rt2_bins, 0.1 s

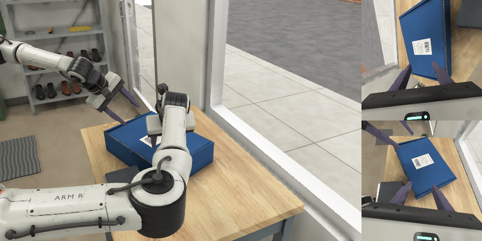R 614 -98 992, 33 51 -79, 84 -54 0, 70. L 633 118 1005, 60 -1 -80, -80 1 -60, 70. Base. Camera 85 -691 1513, 62 62 -49, 70 -71 0

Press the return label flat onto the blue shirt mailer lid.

0 128 128 128 128 128 128 116 127 128 129 128 128 128 115 128 128 128
